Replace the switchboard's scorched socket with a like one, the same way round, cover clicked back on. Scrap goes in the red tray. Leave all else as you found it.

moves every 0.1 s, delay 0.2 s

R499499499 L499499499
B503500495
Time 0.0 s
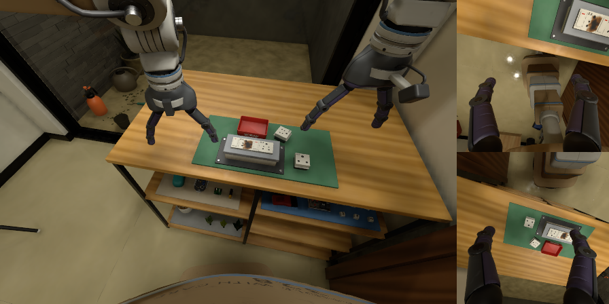C553 R555575322500600500400500494126t500426646i500574647e595494284 L471591325500600500600500506126t500575646i500426647e429506291

L499499498 B511501482
B520502466
B528503452
B533503444
B534503443
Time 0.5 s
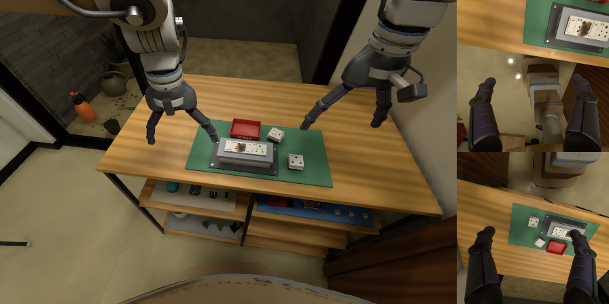C552 R555575323500600500400500494126t500426646i500574647e594494285 L471591326500600500600500506126t500575646i500426647e429507290

B531503448
R500497495 B525502458
B516501474
hold
hold
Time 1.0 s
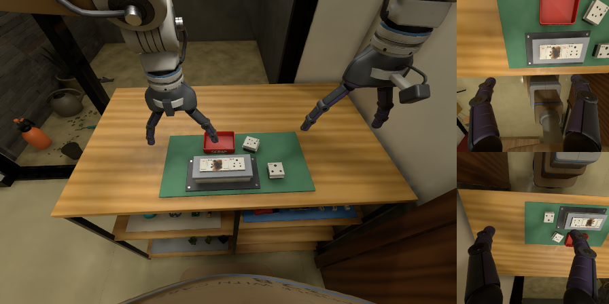C553 R555575321500600500400500494126t500426646i500574647e594494283 L471591324500600500600500506126t500575646i500426647e429506289

hold
hold
hold
hold
hold
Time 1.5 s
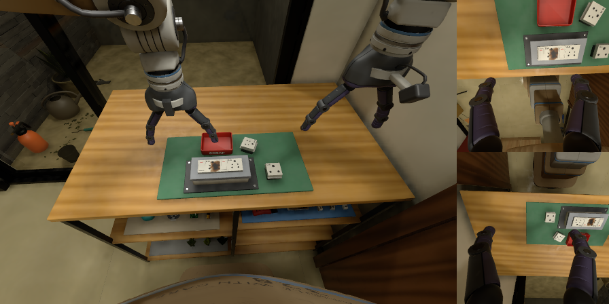C553 R555575322500600500400500494126t500426646i500574647e595494284 L471591325500600500600500506126t500575646i500426647e429506292

hold
R493504499501494501500t500509500i500491500 L501502499499494499500t500491500i500510500
R487510501502488502500t500512500i500488500 L504506500499488498500t500488500i500512500
R482514503503485503500t500511500i500489500 L506509501498485498500t500489500i500511500
R481515503503483504500t500508499i500490499 L506510501498483498500t500492500i500509500
